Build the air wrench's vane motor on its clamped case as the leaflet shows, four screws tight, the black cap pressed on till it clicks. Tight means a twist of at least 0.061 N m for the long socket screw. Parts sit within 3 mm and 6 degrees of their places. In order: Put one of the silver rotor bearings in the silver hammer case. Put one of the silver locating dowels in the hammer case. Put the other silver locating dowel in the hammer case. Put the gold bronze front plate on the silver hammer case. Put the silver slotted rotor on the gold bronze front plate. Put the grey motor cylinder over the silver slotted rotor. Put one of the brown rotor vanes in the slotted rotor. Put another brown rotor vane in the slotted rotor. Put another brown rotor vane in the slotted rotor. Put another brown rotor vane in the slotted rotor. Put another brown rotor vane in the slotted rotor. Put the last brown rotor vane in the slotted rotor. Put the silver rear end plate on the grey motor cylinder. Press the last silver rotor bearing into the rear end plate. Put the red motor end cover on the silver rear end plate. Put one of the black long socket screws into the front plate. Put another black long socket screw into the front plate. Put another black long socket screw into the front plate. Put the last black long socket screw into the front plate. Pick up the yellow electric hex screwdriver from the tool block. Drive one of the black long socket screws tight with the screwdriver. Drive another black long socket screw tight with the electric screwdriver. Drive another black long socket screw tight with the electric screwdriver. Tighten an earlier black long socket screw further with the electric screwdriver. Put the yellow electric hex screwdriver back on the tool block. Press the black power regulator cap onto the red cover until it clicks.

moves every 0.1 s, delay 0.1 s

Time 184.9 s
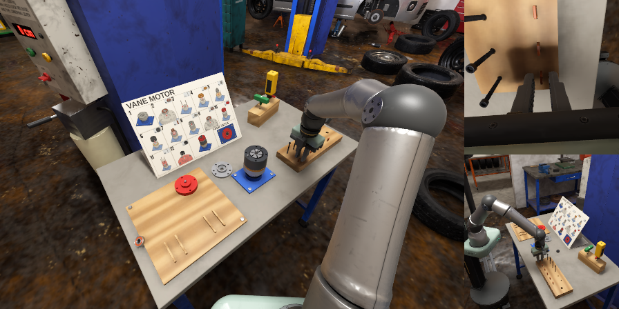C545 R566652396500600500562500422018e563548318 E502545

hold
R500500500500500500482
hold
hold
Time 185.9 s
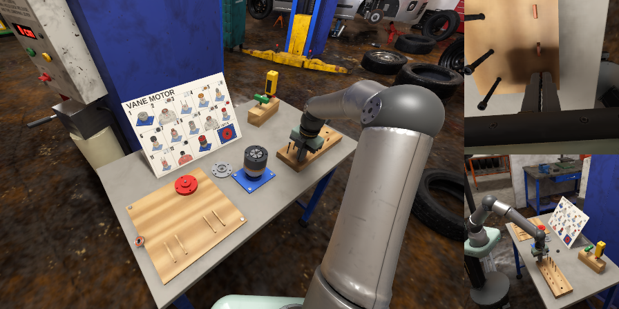C545 R566651396500600500562500422002e562548317 E502545

R498477500500498500500
R486470497500488500500
R472465494499478500500e494486486
R459465493499474500500e490486486
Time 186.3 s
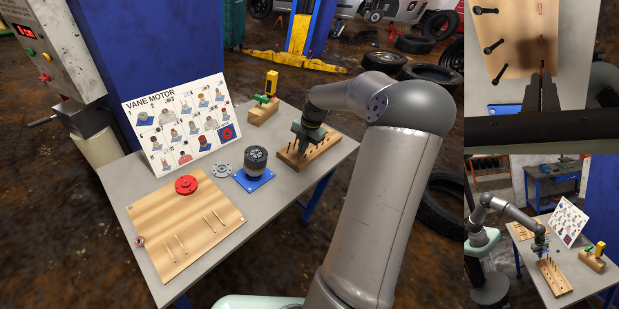C545 R562639395500600500572500430002e560543312 E502545

R453468492500472500500e486487486
R449469491500471500500e485488487
R449469491500472500500
R449469491499472501500
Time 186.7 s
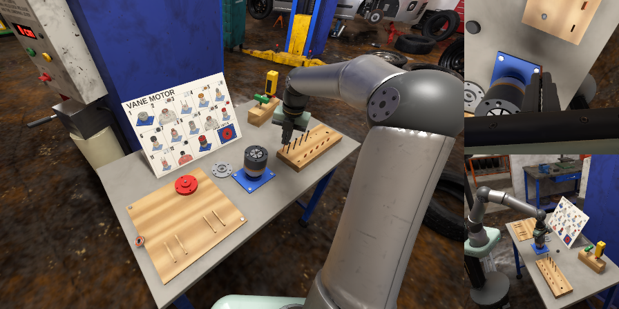C545 R544626392500600500593500462002e555538307 E502545

R451471491499472501500
R461483493500475500500
R471496495500478500500
R485504497500487501500
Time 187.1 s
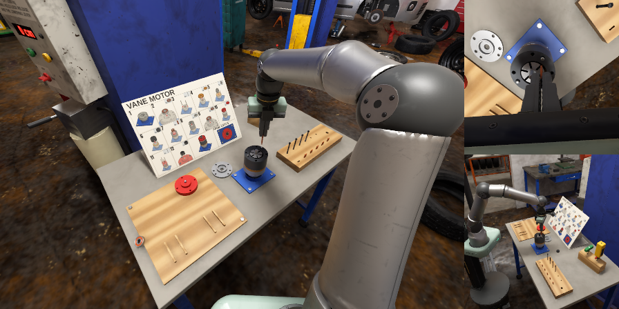C545 R522615388500600500600500507002e549535305 E502545

R496507499
R500505500500500500500
hold
hold
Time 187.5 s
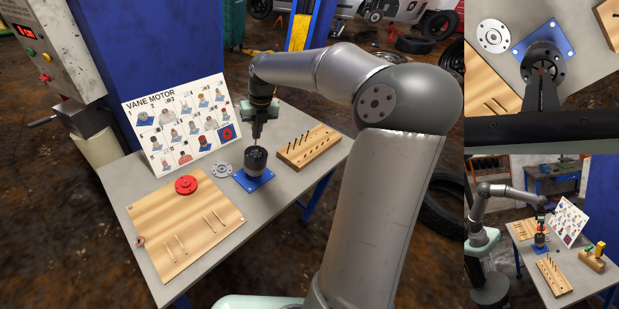C545 R519617387500600500599500515002e549536305 E502545

hold
R501506500
R502512500
R501512500
